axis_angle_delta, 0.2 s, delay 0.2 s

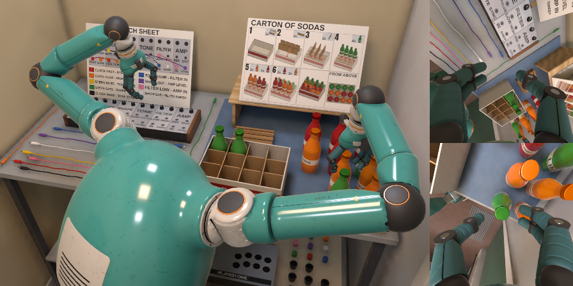R 480 -293 202, 6 8 -100, 87 -50 1, 57, tips 0 -38 145, 12 37 146, -12 37 146. L 292 353 278, 28 -2 -96, 96 -4 28, 49, tips 0 34 145, 12 -32 147, -12 -33 146. Base. Camera -357 -602 955, 55 54 -63, 69 -72 -2

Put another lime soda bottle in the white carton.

right position: -0.1 -0.1 -2.9; rotation: -0.17 0.79 -0.59 0.8; gripper: 2.5; thumb: 0.0 1.7 0.0; index: 0.0 -1.8 0.0; middle: 0.0 -1.8 0.0
left position: 0.0 0.0 0.0; gripper: 5.0; thumb: 0.0 0.0 0.0; index: 0.0 0.0 0.0; middle: 0.0 0.0 0.0
